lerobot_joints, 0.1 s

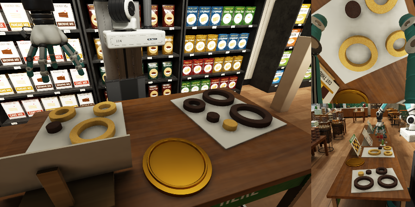R joints 44 19 120 0 41 -134, 384 -308 272, 0 0 -100, 0 100 0, 158, tips 0 -90 147, 85 -28 147, 53 73 147, -53 73 147, -85 -28 147. Torso joints 873. Base. Camera 1020 -180 431, -82 32 -48, 37 93 -1
{"j1.pos": 44.0, "j2.pos": 19.0, "j3.pos": 119.7, "j4.pos": -0.1, "j5.pos": 41.3, "j6.pos": -134.0, "grip.pos": 100, "thumb_x.pos": 0.0, "thumb_y.pos": -89.8, "thumb_z.pos": 146.7, "index_x.pos": 85.5, "index_y.pos": -27.9, "index_z.pos": 146.7, "middle_x.pos": 52.8, "middle_y.pos": 72.8, "middle_z.pos": 146.7, "ring_x.pos": -52.8, "ring_y.pos": 72.8, "ring_z.pos": 146.7, "little_x.pos": -85.5, "little_y.pos": -27.9, "little_z.pos": 146.7, "t1.pos": 873.1, "forward.pos": 0.0, "left.pos": 0.0, "turn_left.pos": 0.0}

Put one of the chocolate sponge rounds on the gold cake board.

{"j1.pos": 44.4, "j2.pos": 19.3, "j3.pos": 119.4, "j4.pos": 0.1, "j5.pos": 41.4, "j6.pos": -134.5, "grip.pos": 100, "thumb_x.pos": 0.0, "thumb_y.pos": -89.8, "thumb_z.pos": 146.7, "index_x.pos": 85.5, "index_y.pos": -27.9, "index_z.pos": 146.7, "middle_x.pos": 52.8, "middle_y.pos": 72.7, "middle_z.pos": 146.7, "ring_x.pos": -52.8, "ring_y.pos": 72.7, "ring_z.pos": 146.7, "little_x.pos": -85.5, "little_y.pos": -27.9, "little_z.pos": 146.7, "t1.pos": 873.1, "forward.pos": 6.5, "left.pos": 25.3, "turn_left.pos": 0.0}
